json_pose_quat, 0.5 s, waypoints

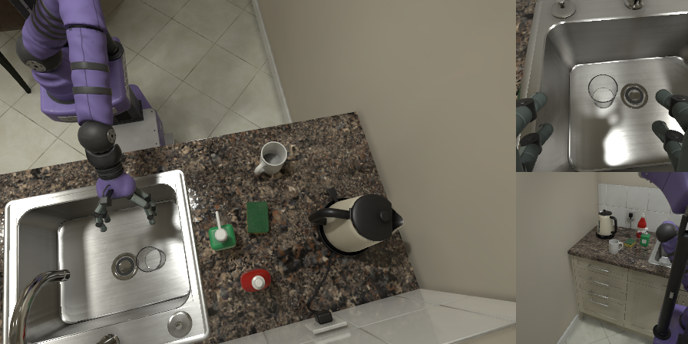R 620 196 236, 65 -4 -76, -7 -100 0, 110, tips 19 -63 146, 18 63 147, -18 63 147, -18 -63 146. Camera 795 459 1060, -27 13 -95, 22 97 7
{"arm": {"position": [0.620, 0.196, 0.236], "rotation": [0.011, 0.936, -0.032, 0.349], "gripper": 0.110, "thumb": [0.019, -0.063, 0.146], "index": [0.018, 0.063, 0.147], "middle": [-0.018, 0.063, 0.147], "ring": [-0.018, -0.063, 0.146]}}

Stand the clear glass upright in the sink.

{"arm": {"position": [0.610, 0.197, 0.251], "rotation": [0.012, 0.937, -0.033, 0.348], "gripper": 0.111, "middle": [-0.018, 0.063, 0.146]}}
